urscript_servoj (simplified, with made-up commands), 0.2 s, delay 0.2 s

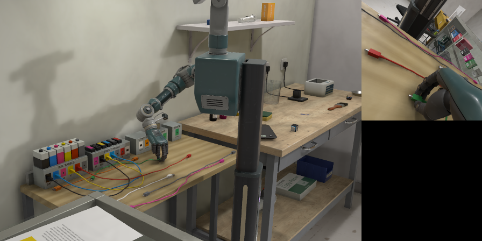R joints 66 48 -103 107 -73 63 81, 316 -91 16, -2 5 -100, -82 57 4, 5, tips 15 35 124, 24 56 125, 7 56 125, -10 40 64, -21 39 58. Torso joints 800. Base. Camera -288 1610 746, 28 -92 -29, -96 -29 2
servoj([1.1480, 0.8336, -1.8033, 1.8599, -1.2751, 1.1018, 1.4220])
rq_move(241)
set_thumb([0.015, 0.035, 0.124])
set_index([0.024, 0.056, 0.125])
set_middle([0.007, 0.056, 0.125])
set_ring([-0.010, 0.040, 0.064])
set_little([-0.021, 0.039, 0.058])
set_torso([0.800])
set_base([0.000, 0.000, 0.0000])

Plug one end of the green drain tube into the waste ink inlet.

servoj([1.1663, 0.8460, -1.7953, 1.8853, -1.2675, 1.1159, 1.4391])
rq_move(255)
set_thumb([0.018, 0.063, 0.111])
set_index([0.020, 0.041, 0.119])
set_middle([0.005, 0.043, 0.118])
set_ring([-0.010, 0.040, 0.060])
set_little([-0.020, 0.040, 0.054])
set_base([0.000, 0.000, -0.0004])
